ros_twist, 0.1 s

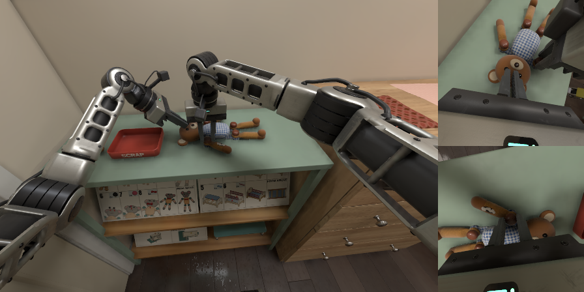R 533 -2 38, 0 0 -100, -9 100 0, 25. L 586 77 57, 19 -64 -74, -96 -28 -1, 5. Base. Camera 121 -7 372, 74 -6 -68, -8 -100 0

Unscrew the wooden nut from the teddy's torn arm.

right_twist: {linear: {x: 0.000, y: 0.000, z: 0.000}, angular: {x: -0.02, y: -0.04, z: 1.48}}
right_gripper: {position: 0.035}
left_twist: {linear: {x: 0.000, y: 0.000, z: 0.000}, angular: {x: 0.00, y: 0.00, z: 0.00}}
left_gripper: {position: 0.008}
cmd_vel: {linear: {x: 0.000, y: 0.000}, angular: {z: 0.00}}
